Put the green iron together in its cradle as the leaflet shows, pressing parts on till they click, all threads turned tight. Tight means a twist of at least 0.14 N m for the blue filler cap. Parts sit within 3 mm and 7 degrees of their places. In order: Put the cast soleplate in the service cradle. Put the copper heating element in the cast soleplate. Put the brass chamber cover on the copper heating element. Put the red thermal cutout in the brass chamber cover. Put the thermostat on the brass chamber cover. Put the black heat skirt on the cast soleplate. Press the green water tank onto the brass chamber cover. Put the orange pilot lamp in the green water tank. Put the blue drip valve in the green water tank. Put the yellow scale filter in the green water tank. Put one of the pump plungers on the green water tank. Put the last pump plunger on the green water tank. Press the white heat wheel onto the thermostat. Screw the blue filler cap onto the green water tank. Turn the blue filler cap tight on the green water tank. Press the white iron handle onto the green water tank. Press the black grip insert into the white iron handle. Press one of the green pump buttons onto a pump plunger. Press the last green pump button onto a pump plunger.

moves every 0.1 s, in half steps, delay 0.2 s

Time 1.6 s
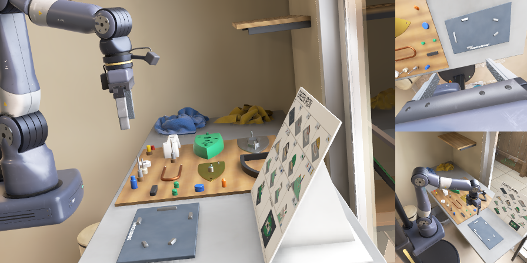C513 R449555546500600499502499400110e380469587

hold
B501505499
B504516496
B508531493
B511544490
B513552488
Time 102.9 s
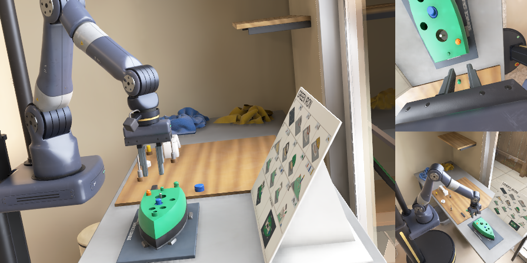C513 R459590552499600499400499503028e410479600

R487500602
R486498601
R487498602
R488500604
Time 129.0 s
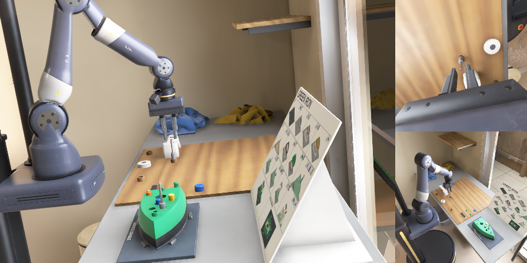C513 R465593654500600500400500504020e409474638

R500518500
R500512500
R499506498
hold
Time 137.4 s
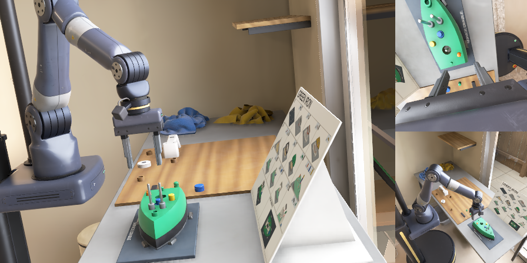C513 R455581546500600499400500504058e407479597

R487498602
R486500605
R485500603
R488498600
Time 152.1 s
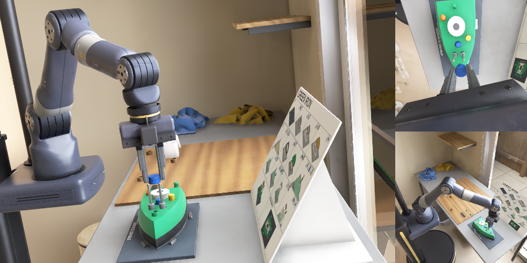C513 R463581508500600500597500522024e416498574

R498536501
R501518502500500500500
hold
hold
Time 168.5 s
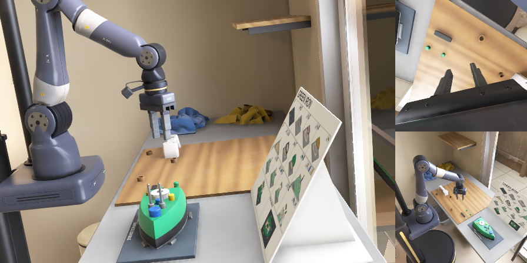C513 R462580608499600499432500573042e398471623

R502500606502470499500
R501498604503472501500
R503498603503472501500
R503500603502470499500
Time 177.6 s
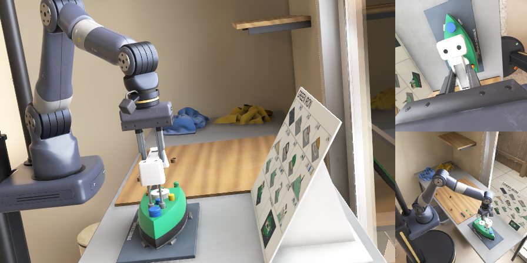C513 R462575528500600500400500504027e412485588

R498510501
R498508501
R498508501
R499510503
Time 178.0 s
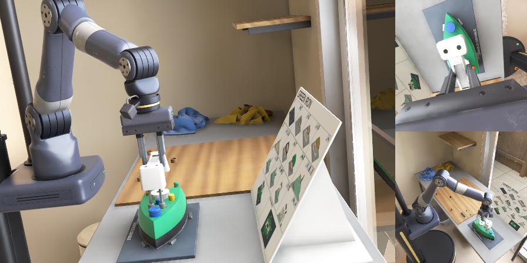C513 R462578527500600500400500504027e413486587

R499510503
R500510500
R500510500
R498510501
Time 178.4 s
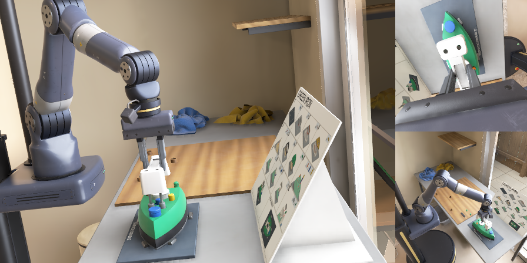C513 R462580528500600500400500504027e413487587

R498510501
R498508501
R498508501
R498510501
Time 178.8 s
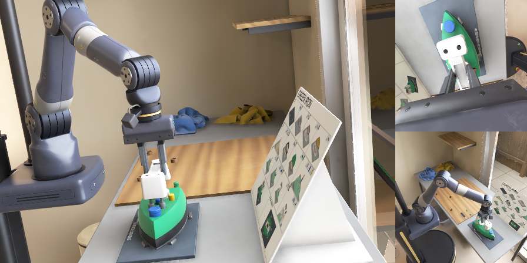C513 R462583527500600500400500504027e414487586

R498510501
R498508501
R500510500
R501510502
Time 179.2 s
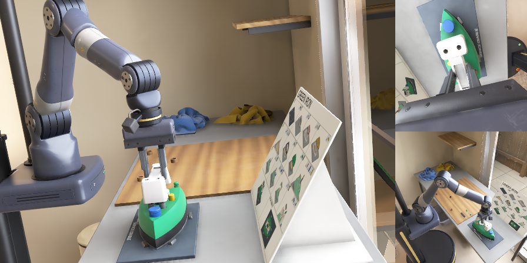C513 R462585527500600500400500504027e414488585

R499510503
R498510501
R498510501
R498508501
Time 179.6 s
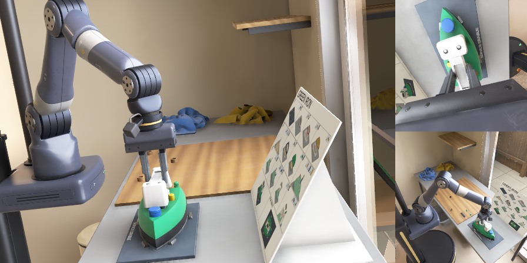C513 R462588528500600500400500504027e415489585

R500506500
hold
hold
hold
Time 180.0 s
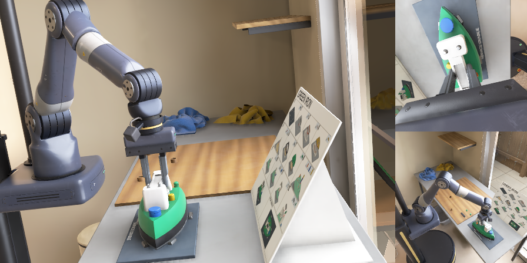C513 R462590527500600500400500504027e416490584

R498506501
R499512503
R499520503
R497526504
R497530504
R496532505
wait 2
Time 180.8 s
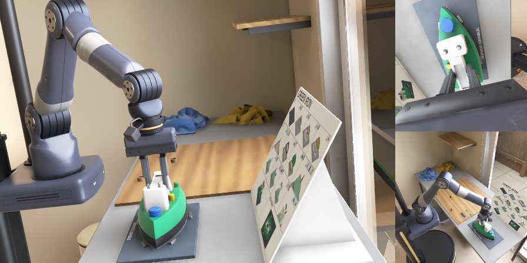C513 R462590527500600499400500504027e416490584

R497518504
R498504501
R498502501
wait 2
R498498501
hold
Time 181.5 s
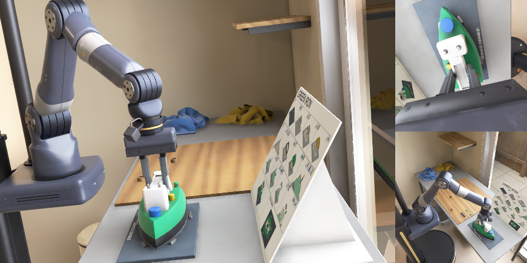C513 R463590527500600499400500504027e416490584

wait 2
R498498501500500500510
R498498501500500500508
hold
R500500500
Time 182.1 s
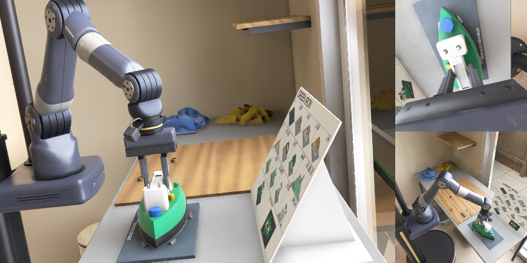C513 R462590527500600499400500504033e416490584

R500496500
R499484503
R498472513500498500500
R494464531
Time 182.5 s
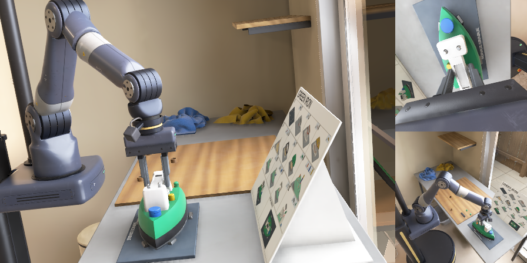C513 R462589527500600500400500504035e416490584

R490468553500500500495
R487482577
R485496592
R484502602
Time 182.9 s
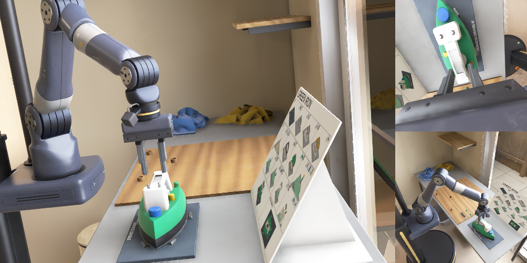C513 R461583534500600499400500504033e412485590

R483514600
R485534594
R485548587
R486556584
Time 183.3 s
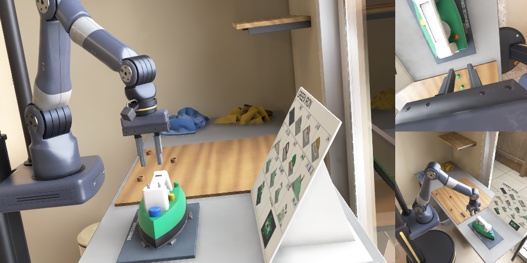C513 R458585557500600499400500504030e407477602

R486560584
R486562580
R488556570
R492540545
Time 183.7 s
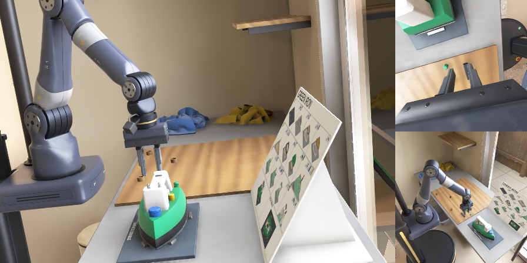C513 R455598576500600499400500504030e408476607

R496522522
R499508507
hold
hold
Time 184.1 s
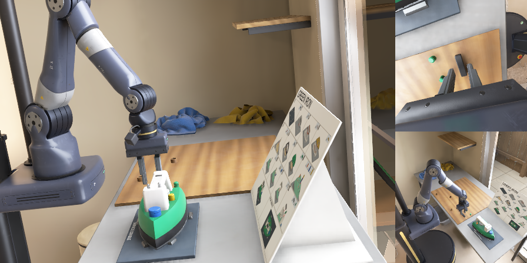C513 R453605584500600499400500503030e412477609

hold
hold
R499500498
hold
R499500498
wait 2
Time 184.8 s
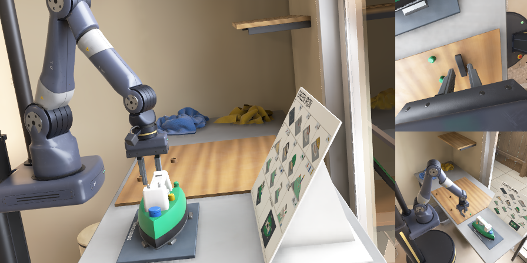C513 R453606584500600500400500503030e412477609

R498506501501502502500
R498512501
R500516500
R500516500
R500514500
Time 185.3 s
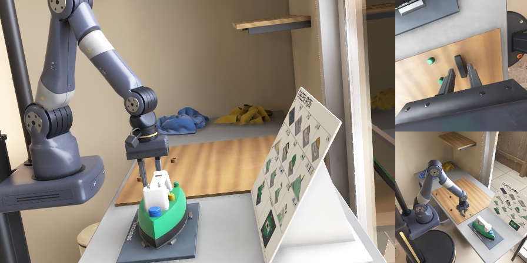C513 R453607584499600500400499504030e414478608

R498512501
R497508499
R499504498
hold
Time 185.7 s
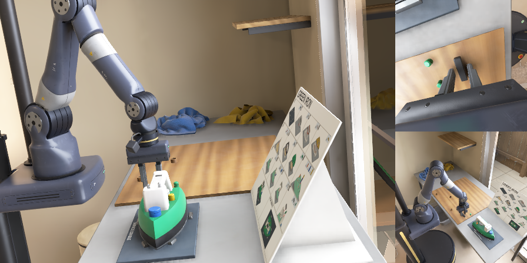C513 R453611584499600500400499504030e416480606

hold
R498500501500500500477
hold
R500498500
R500498500
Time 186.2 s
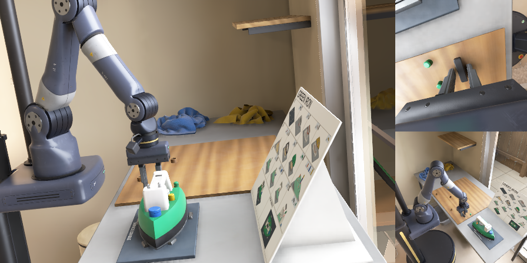C513 R453611584500600500400500504024e417480606

R500496500
R500486500
R499470498
R501448486
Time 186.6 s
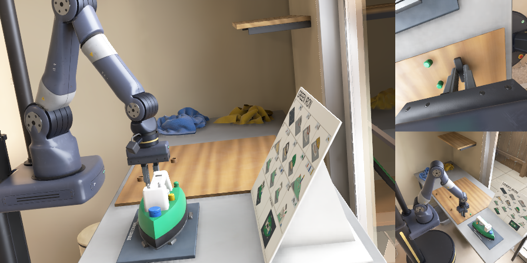C513 R453611584499600500400499504015e416480606

R504430469
R507424446
R511426431
R512432421
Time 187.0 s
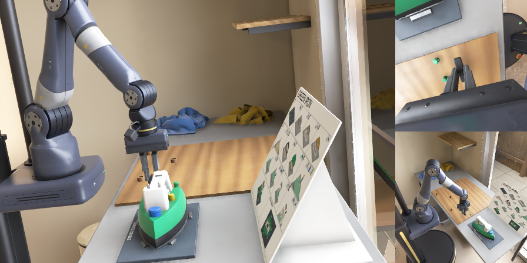C513 R454600581500600500400500504015e409476609

R514438416
R515454410
R515472406
R516486403
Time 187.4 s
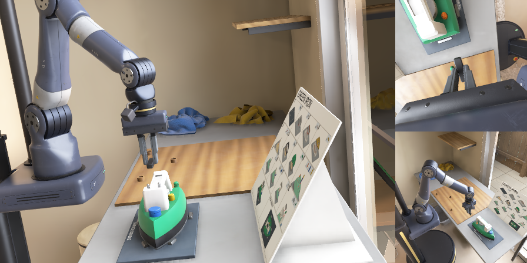C513 R457585564499600500400499505015e405475607

R515496401
R515502408
R514502416
R508504443
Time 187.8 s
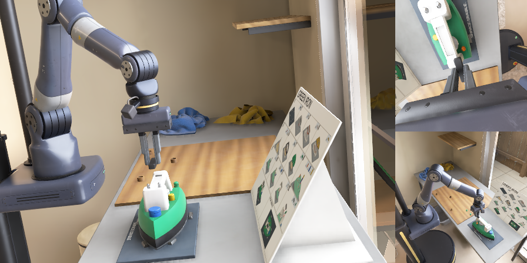C513 R460581543499600500400499505015e410481596

R505506470
R502504490
R499500498
hold
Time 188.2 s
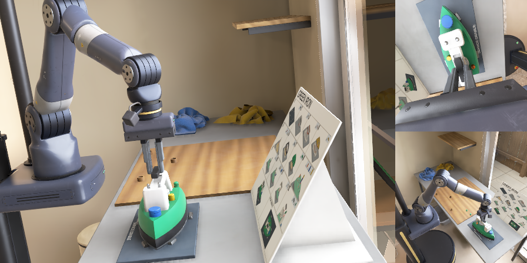C513 R463582530499600500400499505015e414487587

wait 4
R499498503
hold
hold
R499500503
hold
R498500501
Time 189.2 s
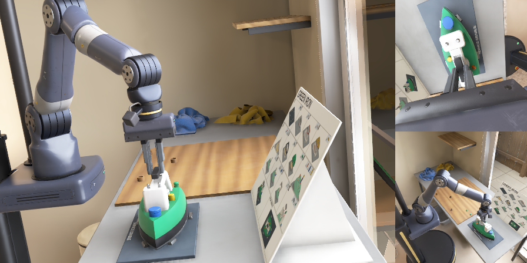C513 R463582529499600500400499505015e414487587

R499504498
R500508500
R500512500500498500500
R498514501
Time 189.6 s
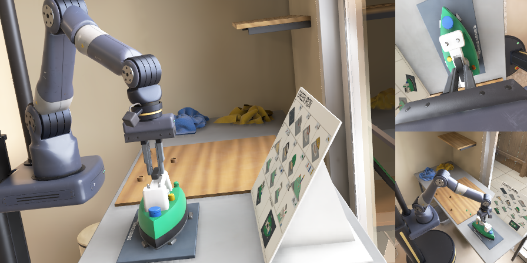C513 R463583530499600500400499505015e414487587

R498514501
R497512504
R497518504
R497522504
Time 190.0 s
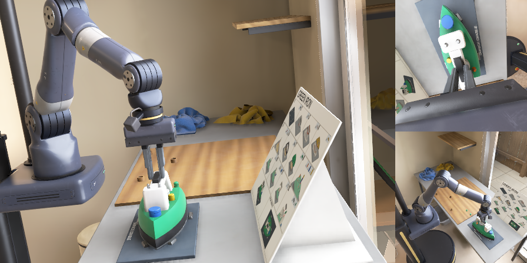C513 R463585529499600500400499504015e415488586

R496524505
R496526505
hold
R497520504
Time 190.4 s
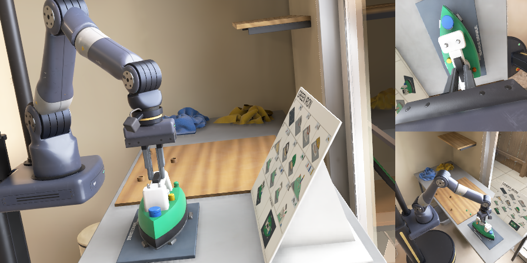C513 R463585529500600499400500504015e415488586

R499508503
R499502503
R499502503501500502500
hold
hold
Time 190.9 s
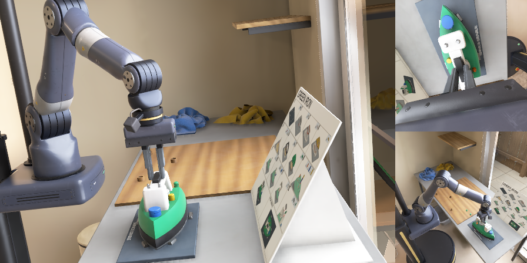C513 R463585529499600500400499504015e414488586

R498498501500500500500
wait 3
R500500500500500500510
R500500500500500500508
R498498501
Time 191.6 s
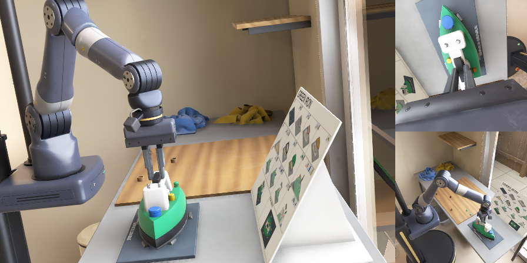C513 R463585529499600500400499504015e414488586

hold
R499494503
R499482507501496502500
R500474518501484502505
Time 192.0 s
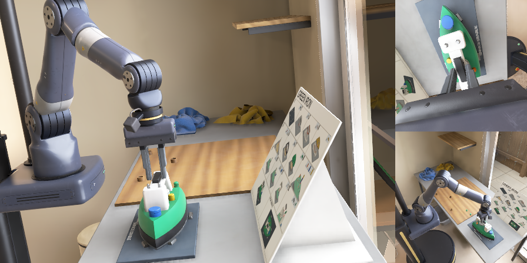C513 R463585529499600500400499504023e414488586

R505478538500464500500
R506488558500444500500
R508496570500432500500
R509498577500424500500
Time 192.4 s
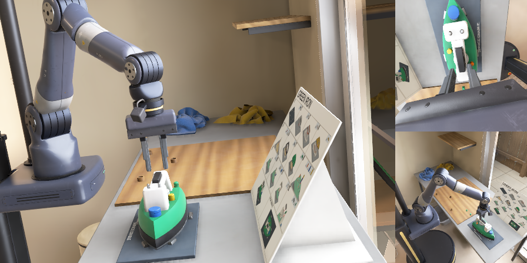C513 R463581535499600500401499484028e413485590

R507500578500422500500
R507508578502422499500
R509526577502424499500
R509546577500422500500
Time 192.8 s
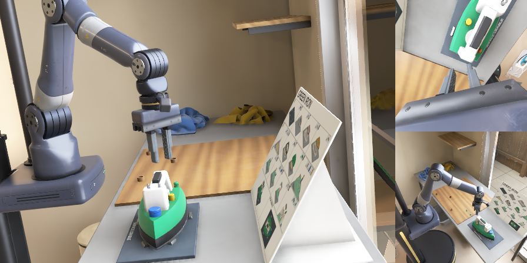C513 R465581552499600499426498433028e411480599

R509564577500422500500
R507574569502432499500
R504576550502450499500
R504566532502468499500
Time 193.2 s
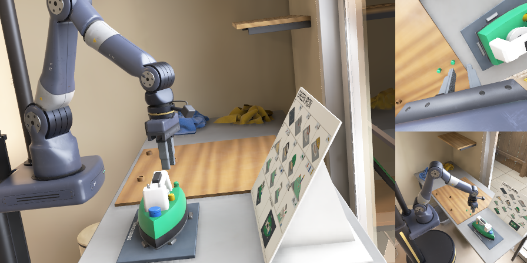C513 R468592569499600499476499403028e414479605

R501546515500486500500
R499526503
R497510499
hold
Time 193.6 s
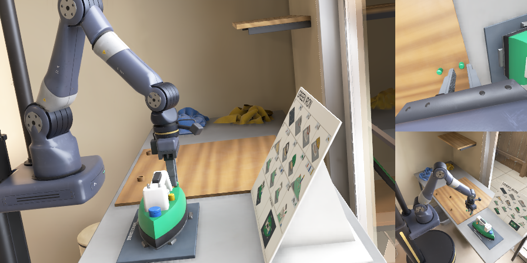C513 R468605575499600499496499400028e421483604

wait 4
R499498498
hold
hold
hold
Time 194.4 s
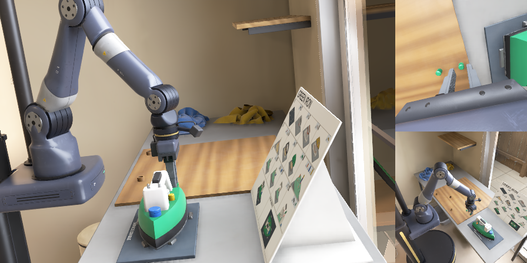C513 R468606575499600499496499400028e421483603

R500506500
R500514500501500497500
R498518501
R497518499
R500516500
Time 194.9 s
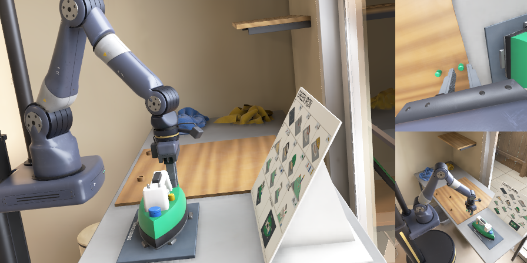C513 R468607574500600499496499400028e422484603

R500512500
R498508501
hold
hold
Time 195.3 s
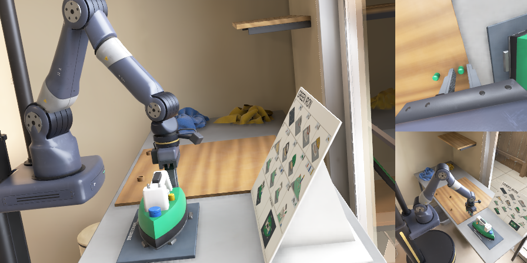C513 R468611574500600500496500400028e424486601

R500500500500498500472
hold
hold
hold
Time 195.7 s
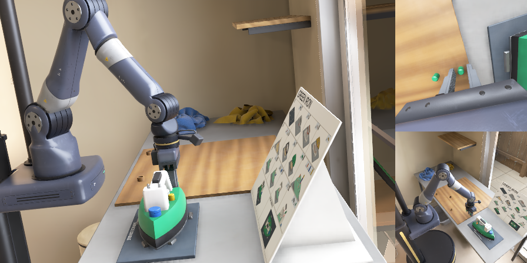C513 R468612574500600500497500400026e424486601

hold
hold
R498496501
R498486501
R499472498
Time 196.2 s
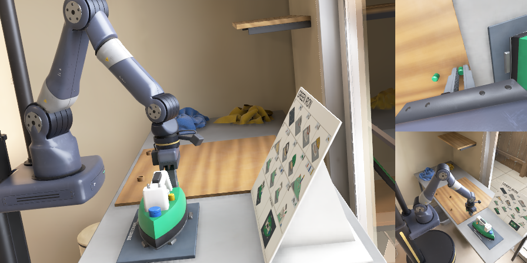C513 R468612574500600500497500400013e424486601

R499450494
R499432485
R496424463
R496426441
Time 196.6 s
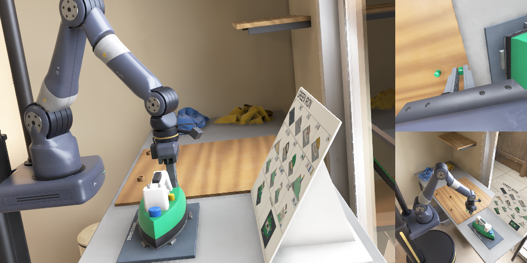C513 R468605574500600499497499400013e421483603

R494432429
R494436421
R494444417
R494456412
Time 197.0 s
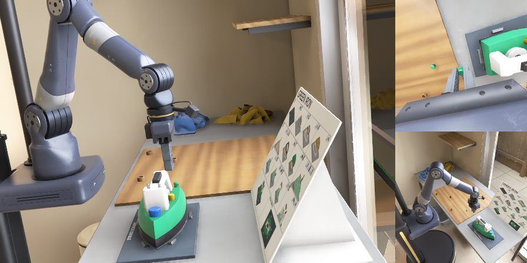C513 R467589562500600500497500400013e414480602

R494474408
R492492404
R493500402
R494500404
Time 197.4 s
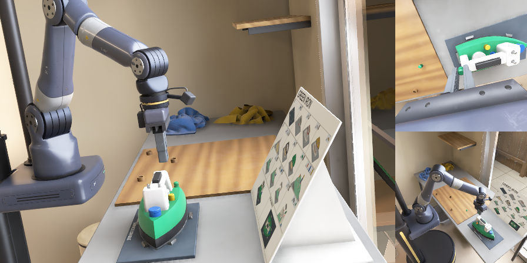C513 R466579543500600500497500400013e413482595

R494500412
R495500423
R497500447
R498502474
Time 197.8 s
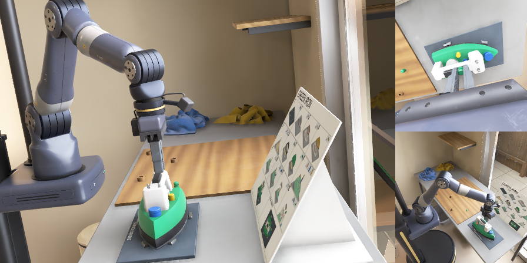C513 R465579522500600500496500400013e416490583

hold
R497500499
hold
hold
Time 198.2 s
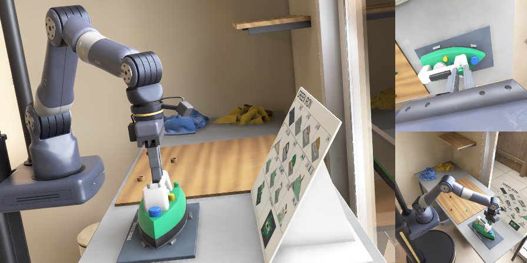C513 R465580514500600500496500400013e417494578

hold
hold
R502498504
hold
R499498503
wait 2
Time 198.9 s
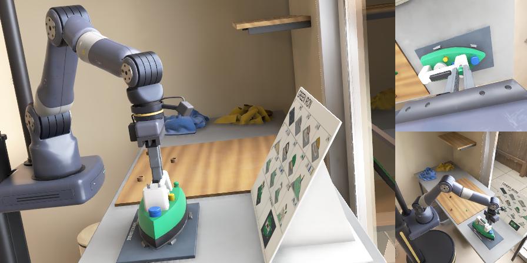C513 R465580514500600500496500400013e417494578

hold
R498504501
R500508500497502499500
R500510500
R499508503500500500500
R498512501
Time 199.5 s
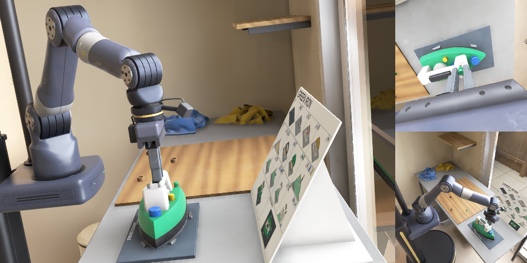C513 R465581514500600499496499400013e417494578

R498514501
R499514503
R499512503
R497516504
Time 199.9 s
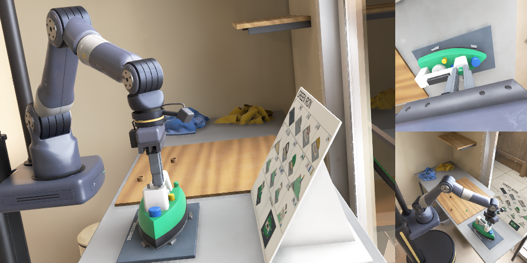C513 R465584514500600499496499400013e417495578

R497520504
R497524504
R497528504
hold
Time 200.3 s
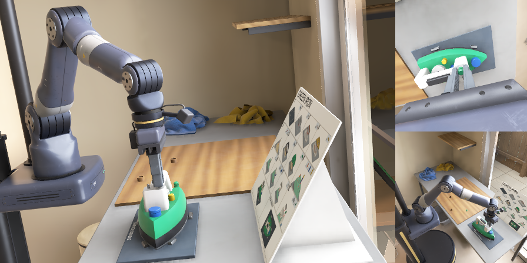C513 R465584514501600498496498400013e417495578

R497524504
R498514501
R500504500
R500502500
hold
